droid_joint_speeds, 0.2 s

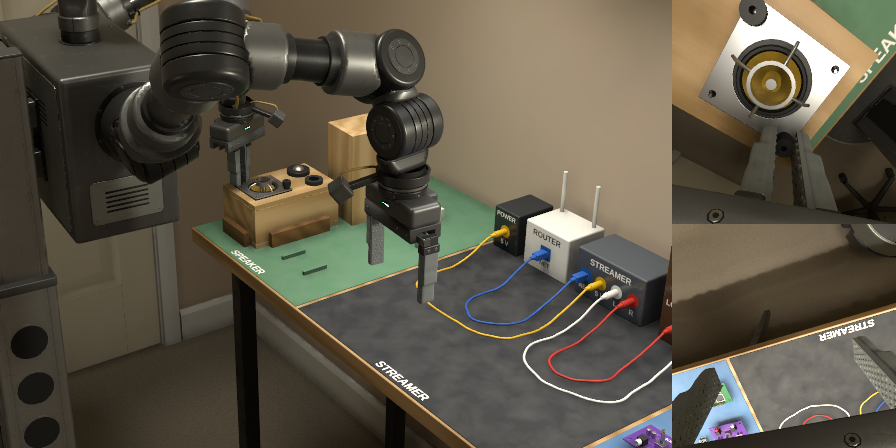R joints 19 129 -28 112 -71 32 101, 260 -627 1072, 0 0 -100, 0 100 0, 110. L joints 112 10 -111 133 -63 5 -34, 361 94 913, 0 0 -100, -90 -43 0, 14. Torso joints 685. Camera -459 -1711 1782, 45 78 -44, 87 -50 0

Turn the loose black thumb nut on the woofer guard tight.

[0.00, -0.01, 0.00, 0.00, 0.00, -0.01, 0.00, 0.00, -0.01, 0.00, -0.01, -0.02, 0.00, 0.00, -2.26, 1.00, 0.004]
